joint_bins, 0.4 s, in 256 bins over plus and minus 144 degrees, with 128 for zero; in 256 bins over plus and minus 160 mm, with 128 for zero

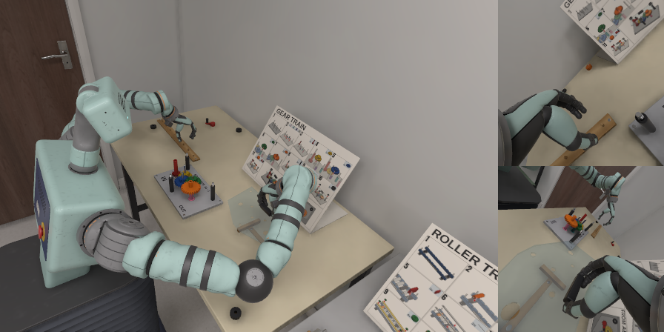R joints 74 64 -31 89 143 -108 -14, 561 -220 111, 0 0 -100, 1 100 0, 39, tips 12 11 104, 18 69 105, 3 58 103. L joints 63 87 -28 129 98 -100 93, 515 278 116, 1 1 -100, -100 -6 -1, 38, tips 12 -14 105, 20 -65 105, 6 -65 106. Torso joints 120. Base. Camera 58 -768 807, 49 65 -59, 82 -56 7

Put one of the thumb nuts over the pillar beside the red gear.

133 124 124 132 126 131 136 77 128 130 128 128 126 128 128 127 128 115 133 136 114 128 145 102 124 128 128 128 128 128 128 128 128 128 129 128 128 128
